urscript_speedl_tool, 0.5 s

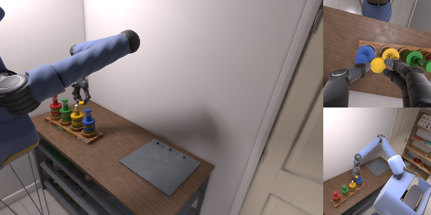R -511 656 1348, -2 100 0, -88 -2 48, 33, tips 0 -28 176, 15 28 178, -15 27 178. Base. Camera 951, 4 44 90, 99 -10 0

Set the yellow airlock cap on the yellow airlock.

speedl(in_tool([-0.013, 0.125, 0.043, 0.00, 0.00, 0.00]), a=5)
rq_move(223)
set_thumb([0.000, 0.000, 0.000])
set_index([0.000, 0.000, 0.000])
set_middle([0.000, 0.000, 0.000])
set_base([0.000, 0.000, 0.000])
